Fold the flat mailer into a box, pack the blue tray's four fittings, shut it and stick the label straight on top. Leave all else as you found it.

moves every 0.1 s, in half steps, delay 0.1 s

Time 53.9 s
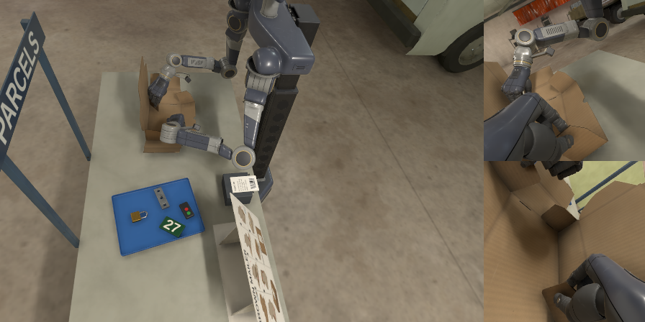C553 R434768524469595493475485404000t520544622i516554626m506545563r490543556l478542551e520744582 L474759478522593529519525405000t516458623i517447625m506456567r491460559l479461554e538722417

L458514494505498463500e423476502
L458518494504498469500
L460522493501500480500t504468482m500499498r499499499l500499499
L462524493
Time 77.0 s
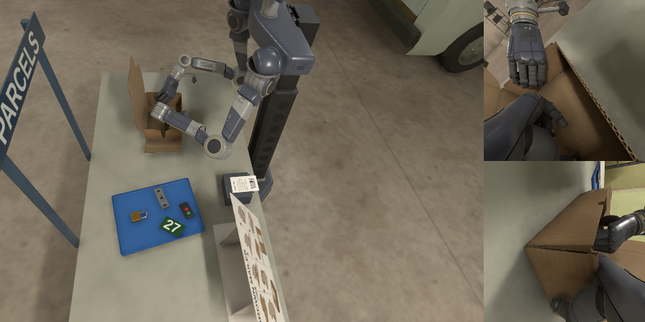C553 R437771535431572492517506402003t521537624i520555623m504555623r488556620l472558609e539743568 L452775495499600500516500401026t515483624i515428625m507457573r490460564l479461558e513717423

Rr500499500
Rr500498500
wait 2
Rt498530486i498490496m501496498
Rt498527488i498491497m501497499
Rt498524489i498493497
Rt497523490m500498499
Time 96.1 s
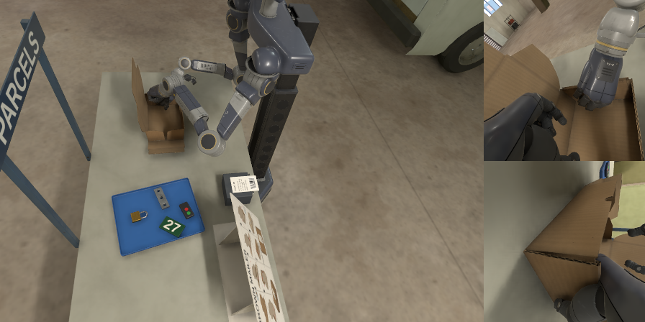C553 R436773533430572499514512402004t515539624i521557624m505557625r487556622l473555610e539744568 L446748504499600500571501430029t514483624i515423626m506456574r490459566l478461560e508712422

L515514479499538498500
L517522479499538498500
L517540479500538500500
R496510501t503527488i499487495m500493497r500496498 L517556479500538500500
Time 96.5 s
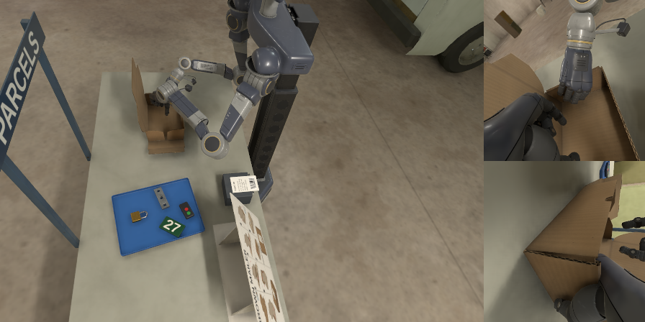C553 R436773533430572499514512402004t515539624i521557624m505557625r487556622l473555610e539744568 L449751499500600500548500412029t514483624i515423626m506456574r490459566l478461560e511711419

R496506501t501509497i500496499m500498499r500499500 L514566484500532500500e515514505
R496504501495498508500t500499500i500501500m500501500r500501500l500501500 L511572488500524500500e512516507
R496502501487492506500t500498500i500502500m500502500r500502500l500503500 L506566494500512500500
R498502504479486504500t500497500i500503500m500503500r500504500l500504500 L503556498
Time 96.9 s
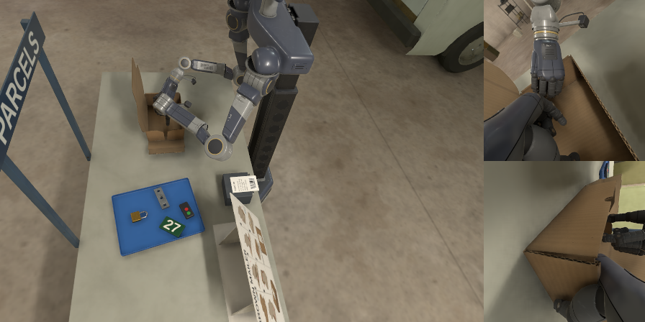C553 R436773533430571498514511402006t516537624i521558625m505558625r487557622l473555610e539743568 L452765495500600501526501403029t514483624i515423626m506456574r490459566l478461560e515714419

R497500507475484502500t499497499i500505500m500505500r500505500l500505500 L501542502498502501500
R497500507478484500500t499489499i500511500m500510500r500512500l500511500 L501532502
R499496506486490497500t499490499i500508500r500509500l500509500 L501520502t500500501
R499490506495498496500t499491500r500507500l500508500 L502518499i500499500
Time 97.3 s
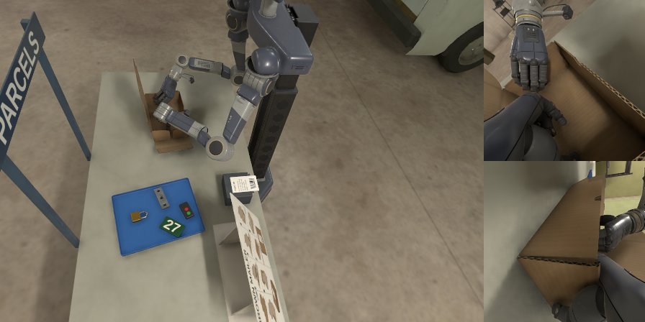C553 R436772532432571481524497403019t515529624i521563625m505563625r487563622l473562610e536744570 L452774495499600501524501403028t515483624i515425625m506456574r490459566l478461560e516718422

R502480506500500493500t500497500m499502500l500506500
R507470503502498489500t500501501
R512456504504500483500 Lt500499500
R518444505503500479500 Li500498500
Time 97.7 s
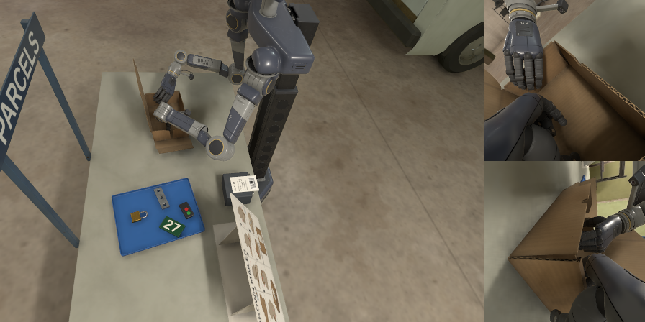C553 R437768533437575480525495403032t515522624i521569625m504569625r487570622l473571610e533744573 L452774495499600500524500403028t515484624i515425625m506456574r490459566l478461560e516718422

R520440506504500476500i500501501
R519442504504502476500 Lt500498501i500498501
R513444498500510481500 Li500498501
R509446492495518484500
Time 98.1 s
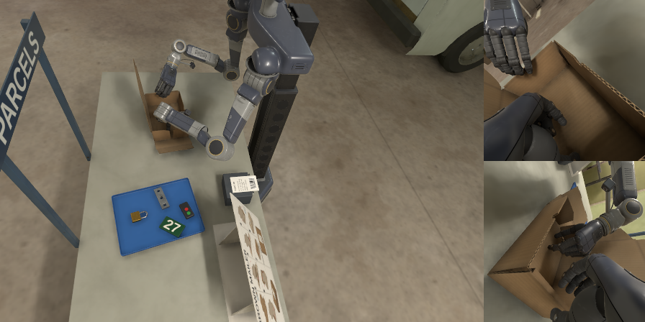C553 R441756534450585483523494403031t515524625i521570626m504569625r487570622l473572610e524744580 L452775495499600500524500403028t515484624i515425625m506456574r490459566l478461560e516718422

R504446488492528488500 Lt500498500i500497500
R502446484489532490500
R499446484489534490500
R499446484490534492500 Lt500498500i499497501
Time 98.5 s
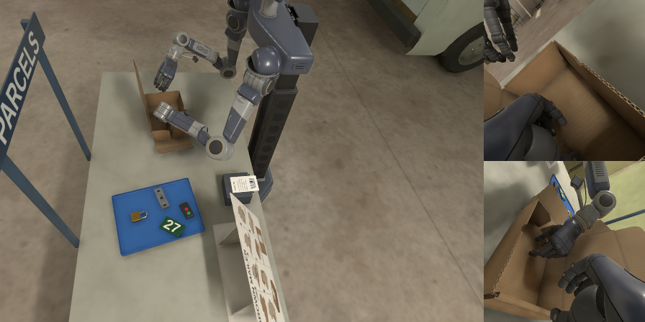C553 R443744532456589487504487401031t515524625i521570626m504569625r487570622l473572610e521744582 L452774495500600500524500403028t515483625i515424625m506456574r490459566l478461560e516718422

R499448484490534492500
R499448484489536490500e469492515
R501446483489536490500
R500446486490534492500
